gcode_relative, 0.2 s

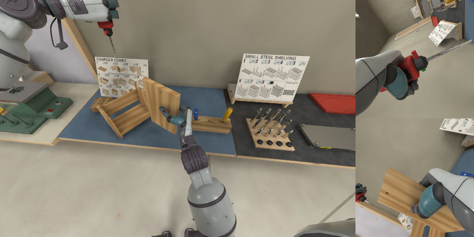R 578 12 1063, 63 76 16, 77 -64 4, 11, tips 17 40 152, 28 71 154, 5 72 155. L 817 175 1349, 93 -35 -10, 34 94 -11, 0, tips 13 -56 140, 27 -38 131, 8 -44 97. Base. Head -5 50. Camera 197 -7 1429, 64 -6 -77, -9 -100 0

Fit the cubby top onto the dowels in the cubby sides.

T1 G91 G1 X11.5 Y7.3 Z0.7 A5.4 B6.0 C0.6 S0.0
